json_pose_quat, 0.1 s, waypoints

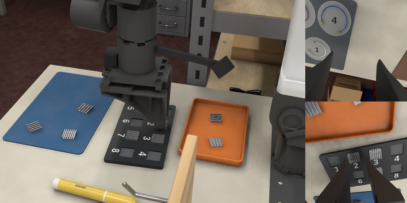R 274 -325 29, 0 1 -100, -8 100 1, 30. L 396 290 109, 6 -5 -100, -2 100 -5, 75. Camera 160 218 454, 19 -79 -58, -97 -25 1
{"right": {"position": [0.274, -0.325, 0.029], "rotation": [0.002, -0.038, 0.999, 0.006], "gripper": 0.030}, "left": {"position": [0.396, 0.290, 0.109], "rotation": [0.030, -0.013, 0.999, -0.027], "gripper": 0.075}}

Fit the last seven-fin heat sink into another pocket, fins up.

{"right": {"position": [0.278, -0.299, 0.030], "rotation": [-0.006, -0.036, 0.999, 0.002]}}
